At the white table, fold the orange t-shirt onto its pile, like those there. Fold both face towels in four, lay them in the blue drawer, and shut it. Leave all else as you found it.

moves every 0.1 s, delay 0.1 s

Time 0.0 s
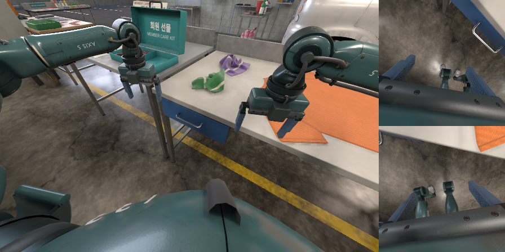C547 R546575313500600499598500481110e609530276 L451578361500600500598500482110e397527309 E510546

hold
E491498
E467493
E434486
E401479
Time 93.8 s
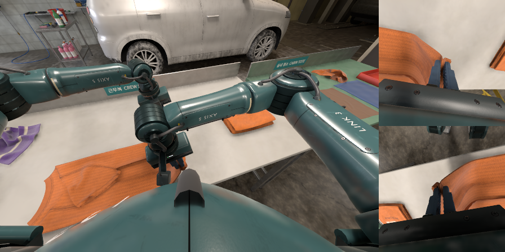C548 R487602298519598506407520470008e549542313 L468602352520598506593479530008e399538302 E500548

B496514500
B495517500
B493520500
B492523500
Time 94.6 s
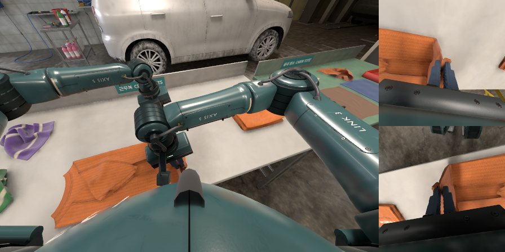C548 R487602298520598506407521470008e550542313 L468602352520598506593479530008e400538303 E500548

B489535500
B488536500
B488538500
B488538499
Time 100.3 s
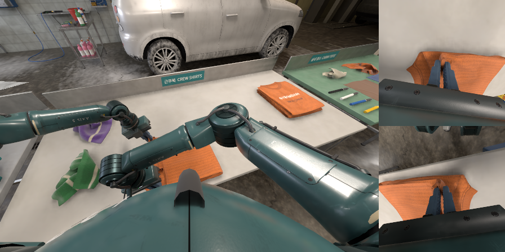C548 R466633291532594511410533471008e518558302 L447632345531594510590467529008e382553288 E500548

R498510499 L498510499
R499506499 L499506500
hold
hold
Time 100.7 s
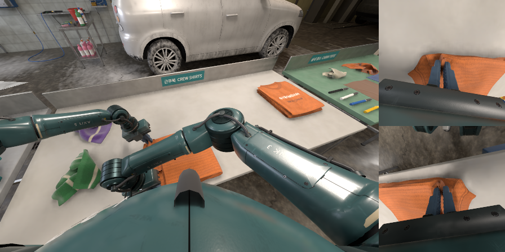C548 R465636290532594511411534471008e516560301 L446636345532594510589466529008e382555287 E500548

hold
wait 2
R500500501500500499505 L500500500500500500504
hold
R500499500500500500513 L499499500500500500511
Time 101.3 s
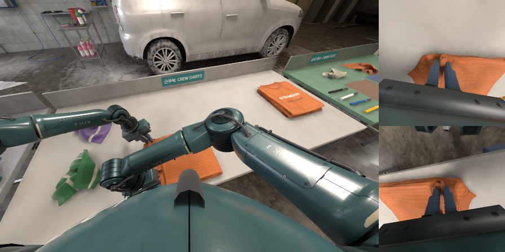C548 R465636290533594511411534471013e516560301 L446636345532594510589466529013e382555287 E500548

L499498500
R500498500500500500520 L500498500500500500520
R500498500500500501500 L500498500
R499497500499500504521 L500497499499500503521
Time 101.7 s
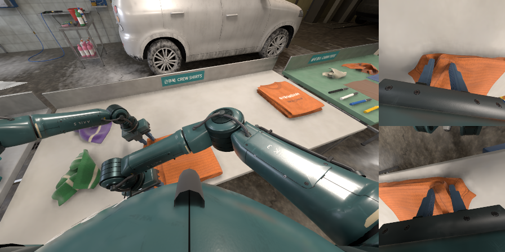C548 R465636290532594511411534471036e516560301 L446635345532594510589466529037e382555287 E500548

R499496500497500508500 L500496499497500508500e508490511
R500495501496499511516 L501496499496500512516e513488516
R501495502495499513500 L501495501496499513500e515492516
R502497502495500513511 L502496500496499513511
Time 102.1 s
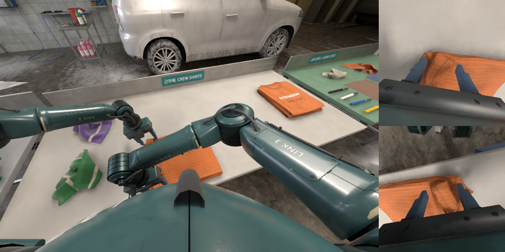C548 R465634291520598507407521469066e522559304 L446633344520598506593479530066e385551291 E500548

R502499501496500512500 L503498500496500513500
R502502501496500512503 L503502500496500513503
R503506501496500512500 L504506502496500512500
R503508501495500513500 L503508501496500512500
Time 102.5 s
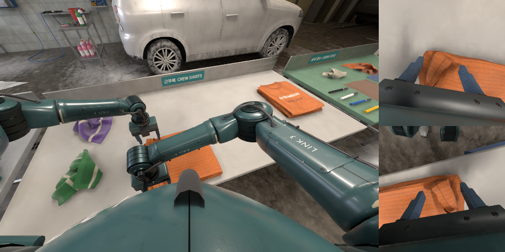C548 R466634291501600501405501468076e534560308 L447633345501600501595499532076e393550298 E500548

R502508500495500513500 L502508500496500512500
R499505500497500510500 L499505499497500510500
R495503498498500506500 L495503498498500507500
R489501496499500503497 L489501497498500504497
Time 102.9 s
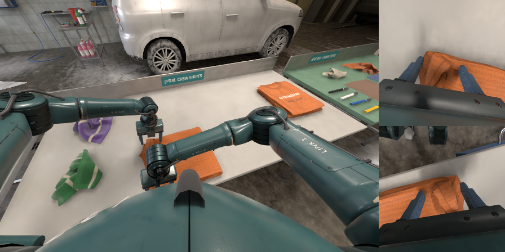C548 R466637291485599495406484469076e545565308 L448636345485599495594516531076e402550303 E500548

R484500494499500502500 L483501495499500502500
R481500494499500502500 L480500494499500502500
R480500494499500503500 L481500493499500502500
R481500494499500502496 L482500493499500502496
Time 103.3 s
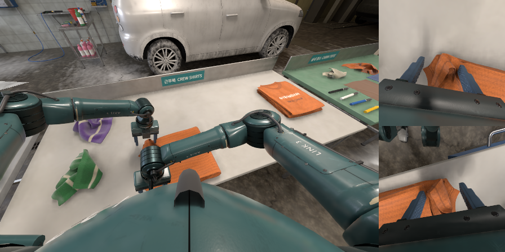C548 R459637289482598494407480469073e542566307 L441636343481598494593520531073e400550302 E500548

R483500494500500502500 L482500494
R483500494500500502497 L483500495500500502497
R484500494 L483500495
R484500495500500501497 L484500495499500501497
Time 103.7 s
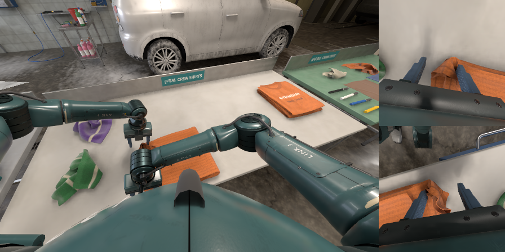C548 R452637287479598493407478469066e536568305 L434636340479598493593522531066e395549299 E500548

R484500495500500501500 L485500495499500501500
R486499495499500501496 L487499495499500501496
R488497496499500501500 L488497495500500501500
R490493496500500501500 L490493496
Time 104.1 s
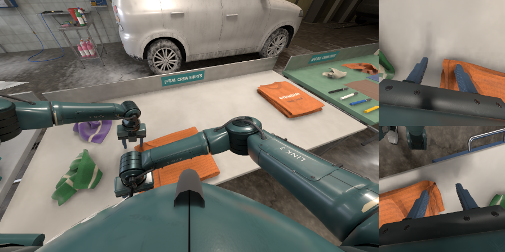C548 R445637284478597492408476470059e530569303 L427636338477597492592524531059e391548297 E500548

R492489497 L492490497
R494488498500500500496 L494489498500500500496
R496491498 L495490499
R497494499 L497493500
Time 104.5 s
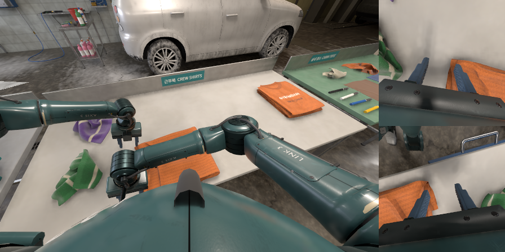C548 R442632283477597492408476470055e527567303 L424632337477597493592524531055e387546294 E500548

L499497500
hold
hold
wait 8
R507494502501500498500 L506494502500500498500
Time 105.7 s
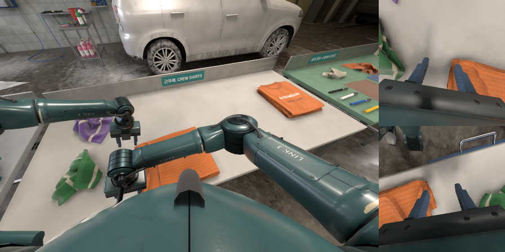C548 R441631283477597492408476470055e526567303 L423631337477597493592524531055e387545293 E500548

R514487505502500496500 L512488504501500496500
R522482507502500495500 L518483507502500495500
R528481508502500493500 L523482509503500493500
R532486510502500492500 L528486510502500493500e508494507
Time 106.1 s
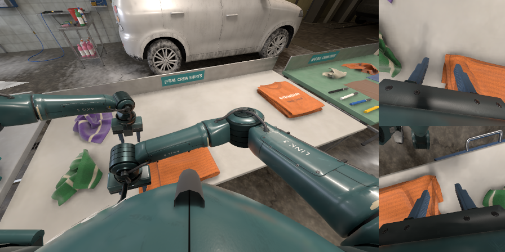C548 R449625285483598495407482469055e529563305 L429625339483598495593518531055e387543294 E500548

R535492511502500493500 L532492511502500493500
R538497513501500495500 L535496513502500495500
R539499513501500497503 L536499513501500497503
R539500512501500497500 L536500513501500498500
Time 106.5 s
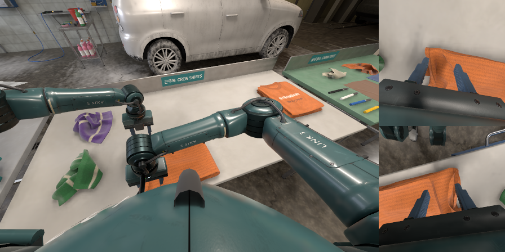C548 R464622290491600497405491469055e539558309 L443622344492600497595509531055e392543298 E500548

R539500512501500497500 L537501513501500498500
R540500513500500497500 L539500513501500497500
R540500514500500498500 L540500514501500497500
R541501514501500498500 L542500514501500498500
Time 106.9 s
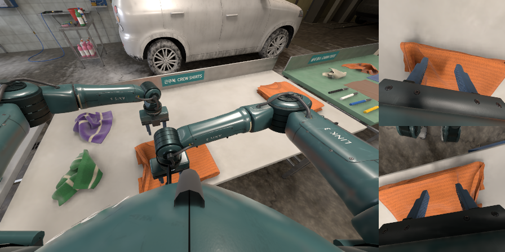C548 R481622296495600498405495469058e554556311 L460622350495600498595505532058e404545305 E500548

R541501514501500497500 L543500514501500498500
R540500513 L542500514501500498500
R536499512500500498500 L537500513501500498500
R529500510500500498500 L530500511501500498500
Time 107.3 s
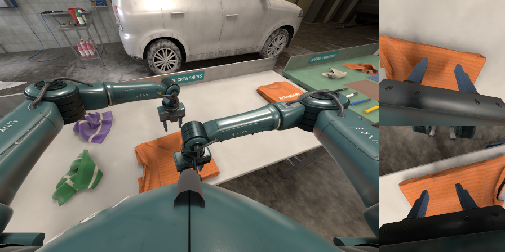C548 R497622301498600499405498469058e571553309 L476622355498600499595503532058e420548310 E500548

R521500507501500498500 L523500508501500498500
R511500504 L513500504
R503500501
hold
